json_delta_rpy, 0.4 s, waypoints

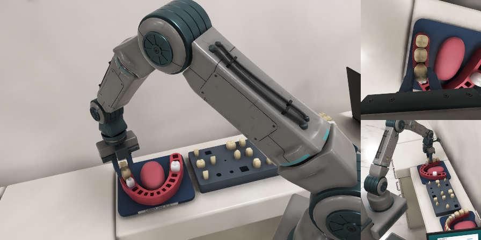R 629 7 85, 1 0 -100, -44 -90 0, 28. Base. Camera 77 379 627, 54 -66 -52, -81 -58 -11

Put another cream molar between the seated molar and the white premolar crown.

{"arm": {"position": {"x": 0.4, "y": -0.3, "z": -24.2}, "rotation": {"roll": 0.0, "pitch": -0.1, "yaw": 0.0}, "grip": 0.00}}
